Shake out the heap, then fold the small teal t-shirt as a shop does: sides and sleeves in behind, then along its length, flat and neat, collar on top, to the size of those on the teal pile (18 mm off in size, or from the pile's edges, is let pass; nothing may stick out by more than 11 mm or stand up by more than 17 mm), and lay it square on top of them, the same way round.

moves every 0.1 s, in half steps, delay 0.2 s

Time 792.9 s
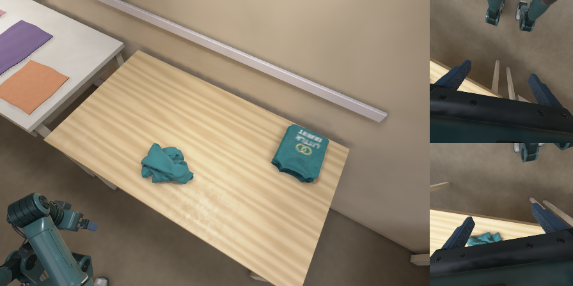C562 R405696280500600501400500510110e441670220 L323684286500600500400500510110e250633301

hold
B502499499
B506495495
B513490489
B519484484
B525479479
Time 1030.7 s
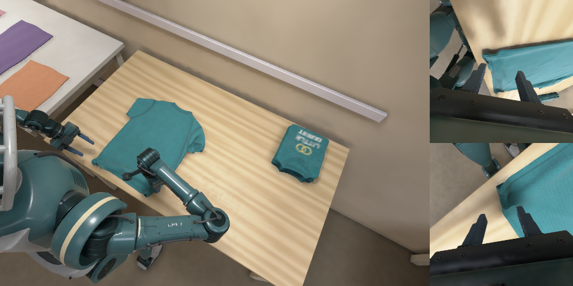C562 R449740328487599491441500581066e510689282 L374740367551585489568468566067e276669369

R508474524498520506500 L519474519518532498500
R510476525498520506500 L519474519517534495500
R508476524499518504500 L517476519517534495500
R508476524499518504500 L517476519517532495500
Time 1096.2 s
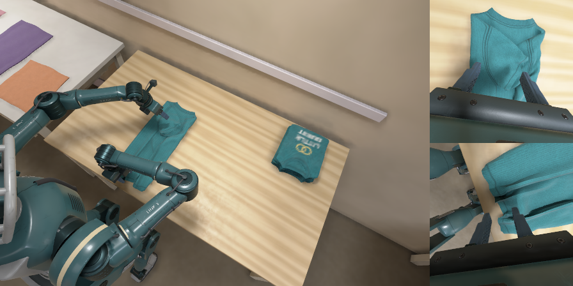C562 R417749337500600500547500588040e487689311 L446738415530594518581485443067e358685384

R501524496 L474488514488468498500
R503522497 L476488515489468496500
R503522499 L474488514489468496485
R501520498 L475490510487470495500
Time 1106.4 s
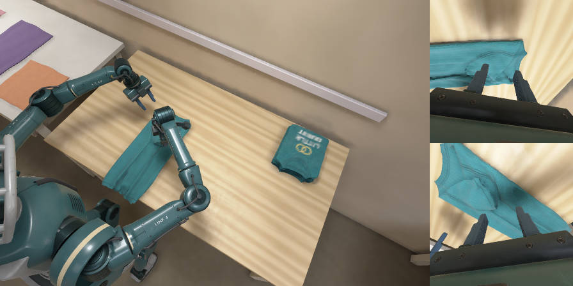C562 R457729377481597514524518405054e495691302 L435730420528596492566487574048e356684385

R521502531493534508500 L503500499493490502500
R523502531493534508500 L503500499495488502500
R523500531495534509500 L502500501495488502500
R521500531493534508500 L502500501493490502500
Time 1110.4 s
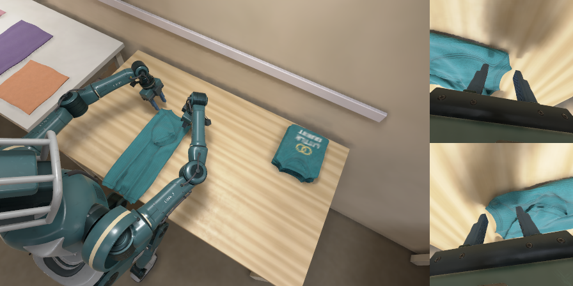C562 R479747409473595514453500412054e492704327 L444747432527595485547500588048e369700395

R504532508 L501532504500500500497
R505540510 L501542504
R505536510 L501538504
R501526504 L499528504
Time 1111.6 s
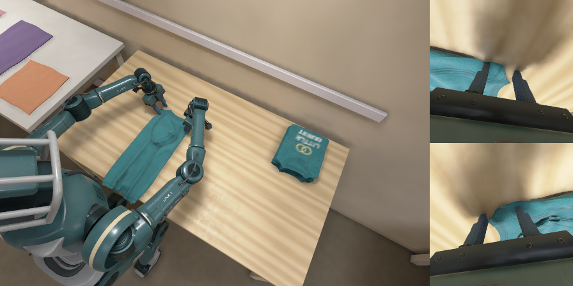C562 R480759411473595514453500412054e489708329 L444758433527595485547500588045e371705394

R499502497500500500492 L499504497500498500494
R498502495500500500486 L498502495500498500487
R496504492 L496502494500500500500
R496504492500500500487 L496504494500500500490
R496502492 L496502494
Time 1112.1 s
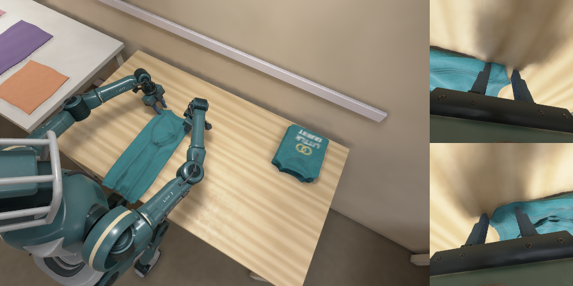C562 R479759410473595514453500412041e490709328 L444758432527595485547500588032e369705394

R498502495500500500493 L496502494500500500490
R498504495 L496502492500500500490
R498502493500500500490 L496502492500500500492
R496502492500500500490 L495504490500500500492
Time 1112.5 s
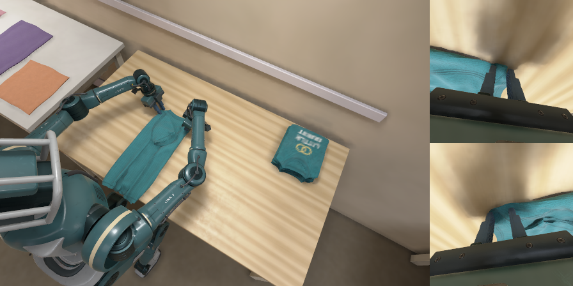C562 R478759409473595514453500412026e491709326 L443758431527595485547500588016e367706395

R496504492500500500492 L493504489
R495504490500500500492 L494504492
R494504487 L497504497500500500495
R495504490500500500495
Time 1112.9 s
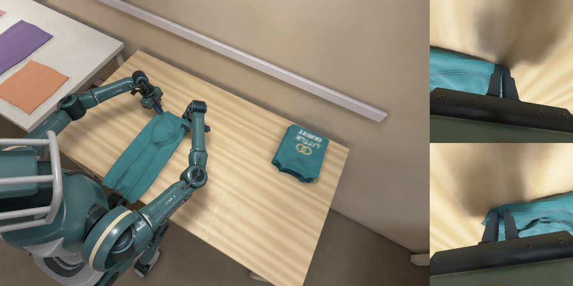C562 R478759407473595515453500412006e493710324 L442758429528595486547500588005e364707396

hold
hold
R500504500
hold
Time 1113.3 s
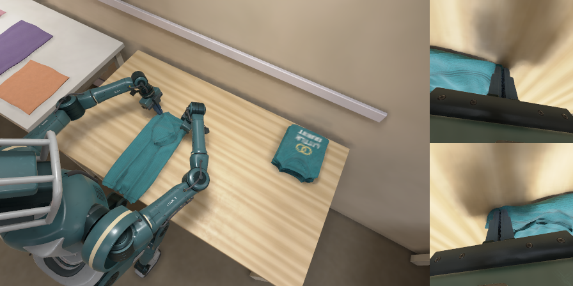C562 R477759405473595515453500412002e494711323 L442758428528595486547500588003e363707396

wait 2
R501500503498500499512
R502494505497500497526
R504486512496500492500
R507482515493500489524
R510480519490500486500
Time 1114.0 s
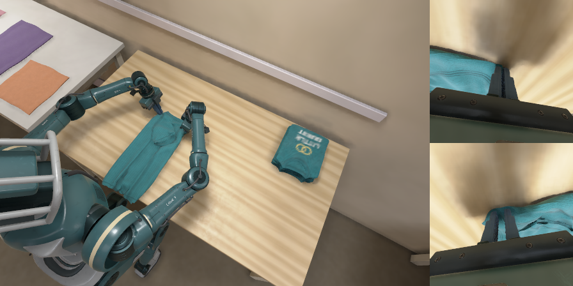C562 R477758406474596513453500412022e493709325 L442758428528595486547500588003e363707396

R511482517488500485518
R509488516488500485500
R509496516490500486500
R505504510493500489500
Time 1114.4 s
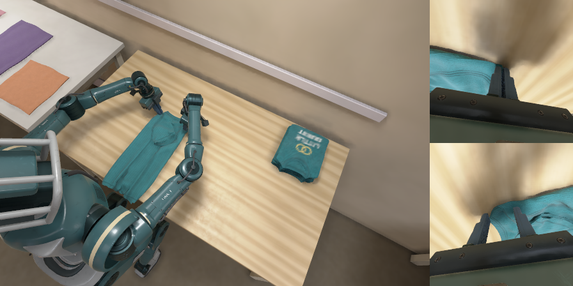C562 R479754410484598506453498412054e485703333 L442758428528595486547500588003e363707396

R501510503496500492500
R502508501
R499504502
hold
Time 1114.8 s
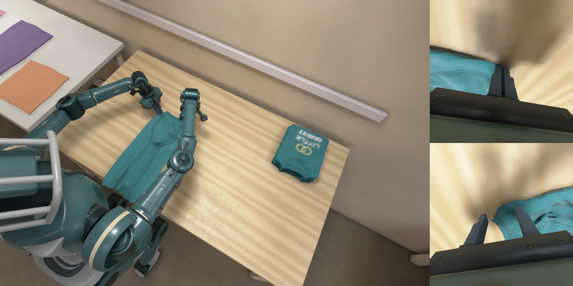C562 R480755411491600502453498412054e480701336 L442758428528595486547500588003e363707396

hold
R499510497498500499500
R496520492497500497500
R498520495
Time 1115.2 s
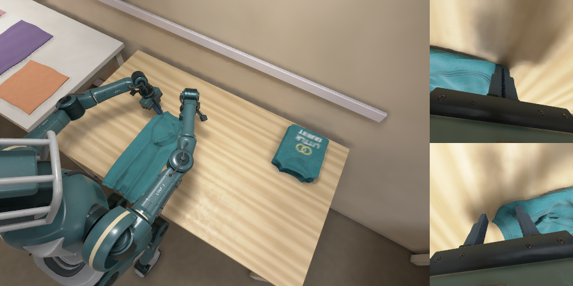C562 R480755412491600502453498412054e480701336 L442758428528595486547500588003e363707396

R501514498
R500510500
R500510500
hold
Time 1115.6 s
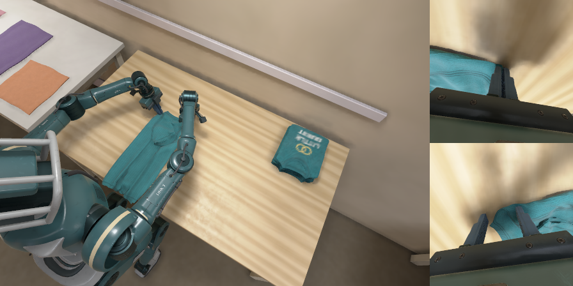C562 R480759411493600501453497412054e480703335 L442758428528595486547500588003e363707396

R500504500
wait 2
R499504497500500500493
R498504495500500500486
R498504493
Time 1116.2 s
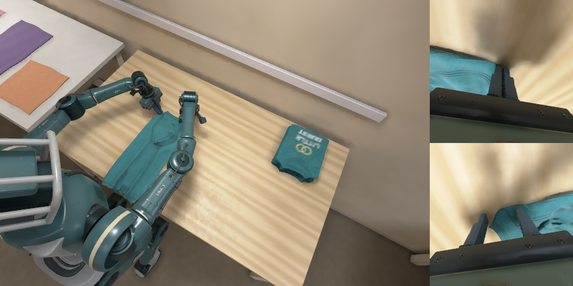C562 R480760411493600501453497412053e480703335 L442758428528595486547500588003e363707396

R498504493500500500488
R496504492
R496504492501500498490
R496504492500500500490
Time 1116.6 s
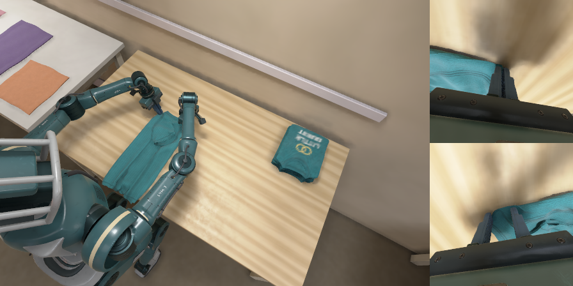C562 R479759409492600501453497412033e483704334 L442758428528595486547500588003e363707396

R498506495500500500493
R496506492
R496504492500500500491
R495506490500500500491
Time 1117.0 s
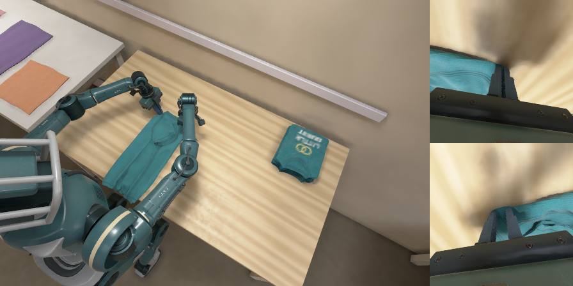C562 R478759408493600501453497412017e485705332 L442758428528595486547500588003e363707396

R494506487
R495506490500500500495
hold
hold
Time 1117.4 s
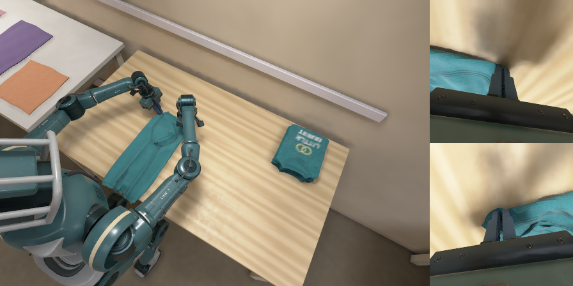C562 R477759405493600502453498412003e488706330 L442758428528595486547500588003e363707396

R501506498
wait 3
R501500503498500499512
R504492508498500499526
R506486513499500502500
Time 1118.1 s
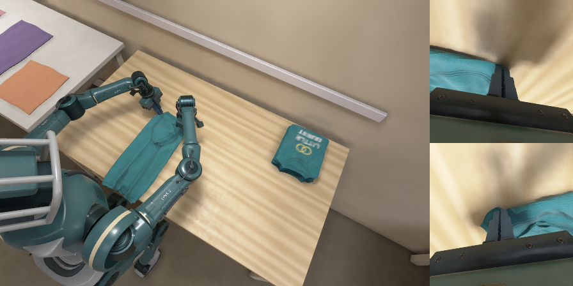C562 R477759405493600501453498412006e487706330 L442758428528595486547500588003e363707396

R506482513501500504527
R508482513500500506500
R507486515497500508519
R505492515496500505500
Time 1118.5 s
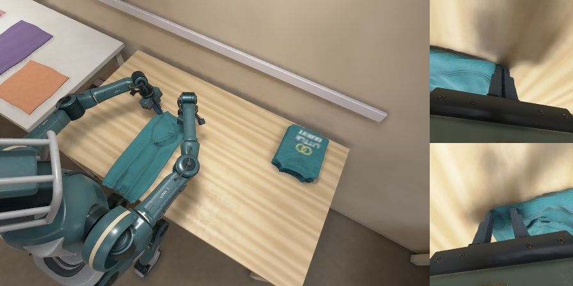C562 R479756408490600501453496412041e485703333 L442758428528595486547500588003e363707396

R504500512495500502500
R504508508
R501514503499502502500
R500518500
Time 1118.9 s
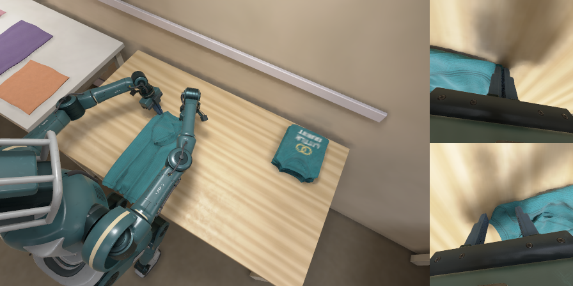C562 R480755410487599498453492412052e479701337 L442758428528595486547500588003e363707396

R500516500500500500500
R500514500
R502512501
R502508501
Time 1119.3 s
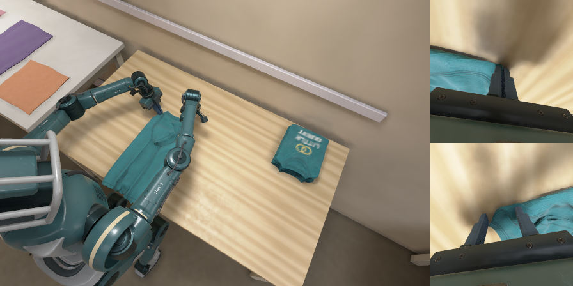C562 R480759410487599498453492412052e477702337 L442758428528595486547500588003e363707396

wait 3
R500504500
R500506500500500500494
R499506497
R498506495500500500489
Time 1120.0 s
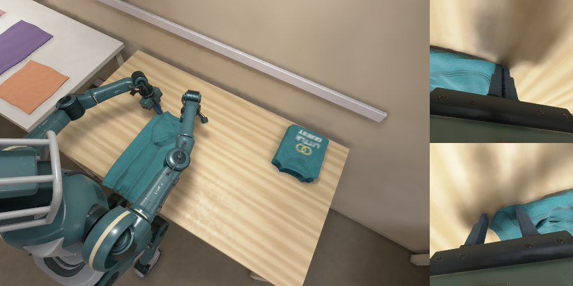C562 R480759410487599498453492412052e477702337 L442758428528595486547500588003e363707396

R496506492
R496504492498500499490
R496506492497500501490
R498506495500500500495
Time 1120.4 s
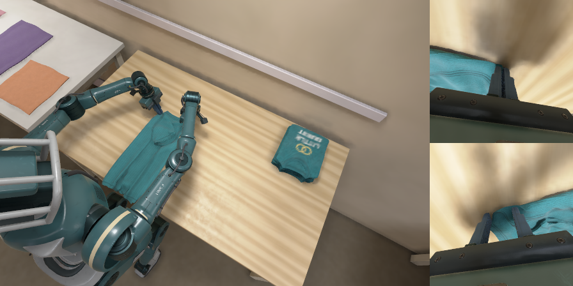C562 R479760410487599499453493412036e480703336 L442758428528595486547500588003e363707396

R498506495
R498506495
R498506495
hold
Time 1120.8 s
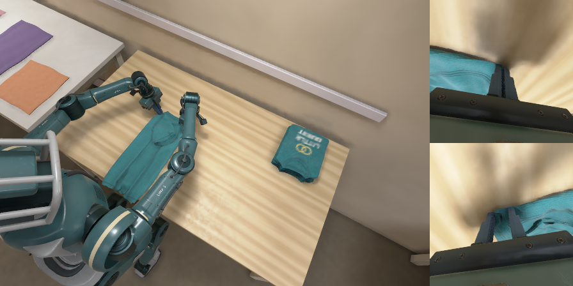C562 R478760408487599498453493412027e482704334 L442758428528595486547500588003e363707396

hold
hold
R499506497500500500493
R498506495500500500490
R498506493
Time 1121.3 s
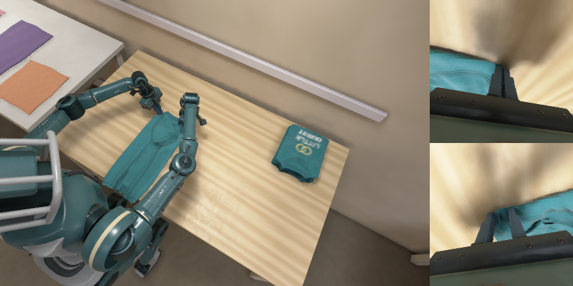C562 R478760408487599498453493412027e483704334 L442758428528595486547500588003e363707396

R498506493498502499491
R497506490498500499491
R496508488
hold
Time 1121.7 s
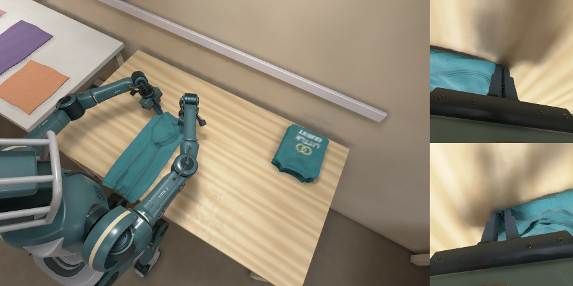C562 R477759407487599498453492412007e484705332 L442758428528595486547500588003e363707396

hold
hold
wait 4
R499492496502502501500 L499490497
R498476493506502500500 L496476494503500499500
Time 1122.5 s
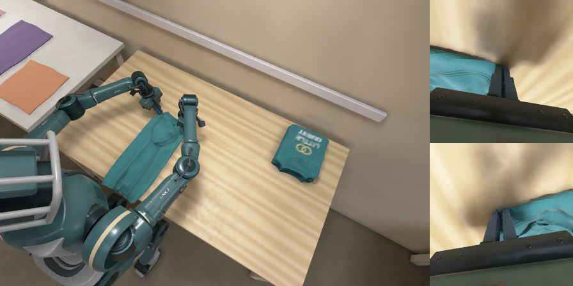C562 R477759405487599498453493412007e486706332 L442758428528595486547500588003e363707396

R496462488511500498495 L494462487506500494500
R491454484514500496500 L490456481509500493500
R488456479514500496500 L486454478509500493500
R489458477513500498500 L485456476509500493500
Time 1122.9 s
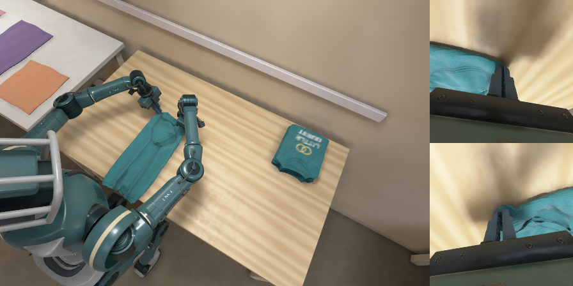C562 R476754403488599504453498412003e493705326 L441753426530595489547496588003e357705398

R489460477511500498500 L486458474507500492500
R488462479511500498500 L486460474507502492500
R488464479511500498500 L487460476509502493500
R489464477513500498500 L487462476509500493500
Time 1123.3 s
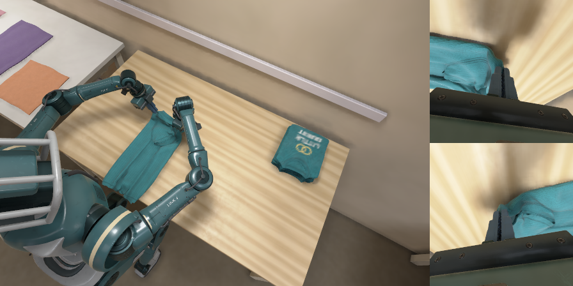C562 R473745398490599514453508412003e500704319 L438744421535593495546487588003e347703400

R489462477513498498500 L486462474508500494500
R487462476513498498500 L486462474506500494500
R486464474511500498500 L485460471507502492500
R485464471512500496500 L483462469509502493500
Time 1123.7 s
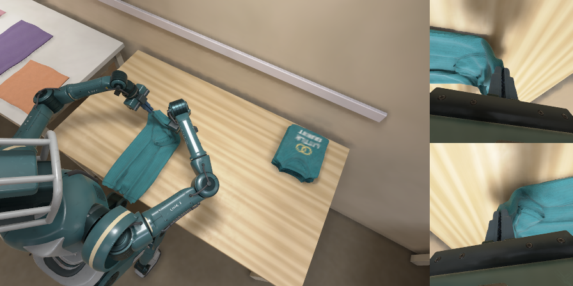C562 R471737393491597524454517413003e505702314 L435735416540592501546479586003e341701400

R483462469512498496500 L482462468508500494500
R483462469513498498500 L482462466508500494500
R485464471513498498500 L482462466509502493500
R485464471511500498500 L482462466509502493500
